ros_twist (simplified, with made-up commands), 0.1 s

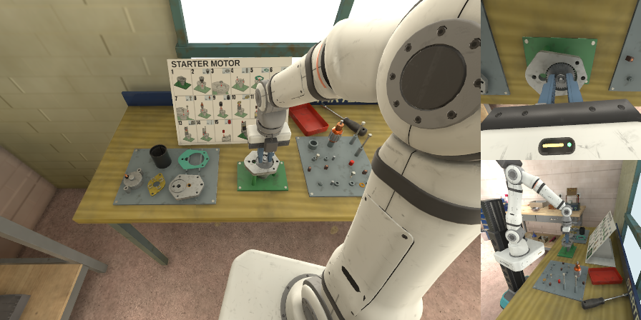R 410 187 95, -1 0 -100, 35 -94 0, 18. Camera -4 167 605, 60 14 -79, 23 -97 0

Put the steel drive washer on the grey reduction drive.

twist: {linear: {x: 0.000, y: 0.000, z: -0.030}, angular: {x: 0.00, y: 0.00, z: 0.00}}
gripper: {position: 0.000}
